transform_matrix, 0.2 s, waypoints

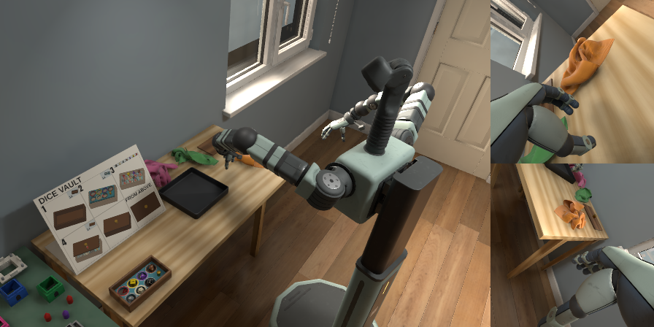R 437 -407 118, 1 2 -100, 73 68 2, 81, tips 13 -10 103, 18 89 104, 3 90 105, -11 90 102. L 615 115 102, 0 1 -100, -51 86 0, 44, tips 12 -11 104, 20 -68 105, 5 -68 105, -8 -33 55. Base. Camera -395 1059 1194, 55 -57 -62, -68 -73 8
right matrix: -0.683 0.731 0.005 0.437 0.731 0.682 0.021 -0.407 0.012 0.018 -1.000 0.118; gripper: 0.081; thumb: 0.013 -0.010 0.103; index: 0.018 0.089 0.104; middle: 0.003 0.090 0.105; ring: -0.011 0.090 0.102
left matrix: -0.862 -0.506 0.003 0.615 -0.506 0.862 0.007 0.115 -0.006 0.004 -1.000 0.102; gripper: 0.044; thumb: 0.012 -0.011 0.104; index: 0.020 -0.068 0.105; middle: 0.005 -0.068 0.105; ring: -0.008 -0.033 0.055
base: 0.000 0.000 0.000

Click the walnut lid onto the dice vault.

right matrix: -0.683 0.731 0.006 0.436 0.731 0.682 0.020 -0.406 0.010 0.018 -1.000 0.119
left matrix: -0.862 -0.506 0.002 0.614 -0.506 0.862 0.007 0.116 -0.006 0.005 -1.000 0.103
base: 0.013 -0.008 0.000
